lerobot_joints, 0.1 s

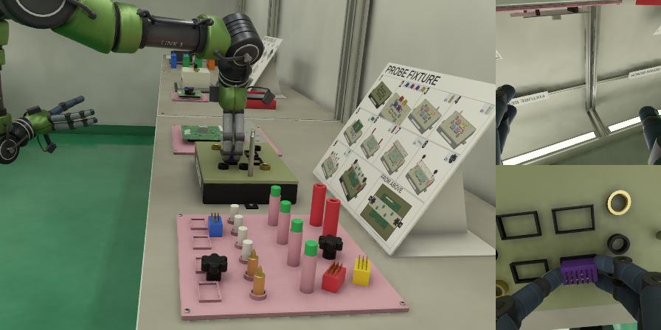R joints -22 9 77 38 -73 105, 490 11 66, 1 0 -100, -2 -100 0, 30, tips 0 -23 144, 12 24 146, -12 24 146. L joints -8 -19 21 -113 -108 94, 147 365 80, 91 27 31, -33 94 13, 126, tips 0 75 145, 12 -74 147, -12 -74 147. Torso joints 817. Base. Camera 355 -961 325, 17 94 -28, 99 -16 6
{"right_j1.pos": -21.8, "right_j2.pos": 9.3, "right_j3.pos": 77.5, "right_j4.pos": 37.9, "right_j5.pos": -72.6, "right_j6.pos": 105.3, "right_grip.pos": 24, "right_thumb_x.pos": 0.0, "right_thumb_y.pos": -22.8, "right_thumb_z.pos": 144.3, "right_index_x.pos": 11.5, "right_index_y.pos": 24.3, "right_index_z.pos": 145.9, "right_middle_x.pos": -11.5, "right_middle_y.pos": 24.0, "right_middle_z.pos": 146.1, "left_j1.pos": -8.5, "left_j2.pos": -19.4, "left_j3.pos": 21.3, "left_j4.pos": -113.3, "left_j5.pos": -108.0, "left_j6.pos": 93.8, "left_grip.pos": 100, "left_thumb_x.pos": 0.0, "left_thumb_y.pos": 75.1, "left_thumb_z.pos": 145.5, "left_index_x.pos": 11.5, "left_index_y.pos": -74.0, "left_index_z.pos": 146.6, "left_middle_x.pos": -11.5, "left_middle_y.pos": -74.0, "left_middle_z.pos": 146.6, "t1.pos": 816.6, "forward.pos": 0.0, "left.pos": 0.0, "turn_left.pos": 0.0}

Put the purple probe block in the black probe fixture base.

{"right_j1.pos": -21.7, "right_j2.pos": 9.6, "right_j3.pos": 74.9, "right_j4.pos": 38.3, "right_j5.pos": -71.1, "right_j6.pos": 103.9, "right_grip.pos": 12, "right_thumb_x.pos": 0.0, "right_thumb_y.pos": -6.0, "right_thumb_z.pos": 138.5, "right_index_x.pos": 11.5, "right_index_y.pos": 8.8, "right_index_z.pos": 141.0, "right_middle_x.pos": -11.5, "right_middle_y.pos": 9.5, "right_middle_z.pos": 142.1, "left_j1.pos": -8.6, "left_j2.pos": -19.8, "left_j3.pos": 22.3, "left_j4.pos": -113.4, "left_j5.pos": -107.7, "left_j6.pos": 93.2, "left_grip.pos": 100, "left_thumb_x.pos": 0.0, "left_thumb_y.pos": 75.2, "left_thumb_z.pos": 145.4, "left_index_x.pos": 11.5, "left_index_y.pos": -74.1, "left_index_z.pos": 146.5, "left_middle_x.pos": -11.5, "left_middle_y.pos": -74.1, "left_middle_z.pos": 146.5, "t1.pos": 815.9, "forward.pos": 0.0, "left.pos": 0.0, "turn_left.pos": 0.0}
